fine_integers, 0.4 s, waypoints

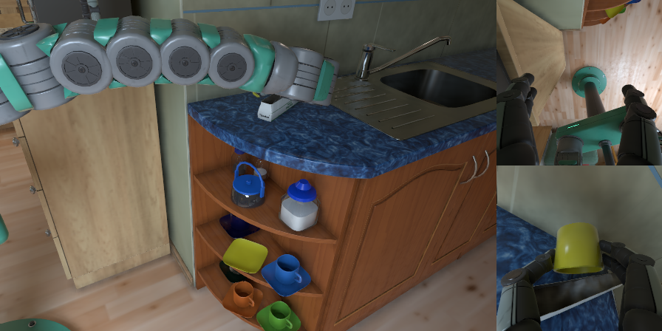R 840 -393 592, 50 83 -26, 74 -25 62, 59, tips 0 -40 145, 12 35 146, -12 38 146. L 528 -78 719, 0 0 -100, -47 -88 0, 126, tips 0 75 145, 12 -74 147, -12 -74 147. Camera 1 -908 928, 69 47 -55, 58 -81 5
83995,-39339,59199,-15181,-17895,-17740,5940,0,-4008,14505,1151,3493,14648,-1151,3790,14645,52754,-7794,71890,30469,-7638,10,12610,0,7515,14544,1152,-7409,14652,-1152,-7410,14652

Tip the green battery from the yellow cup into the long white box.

83946,-40204,59235,-14332,-15697,-18718,4449,0,-485,13510,1151,915,14024,-1152,893,13946,52756,-7792,71895,30473,-7640,3,12610,0,7515,14544,1152,-7410,14652,-1152,-7410,14652
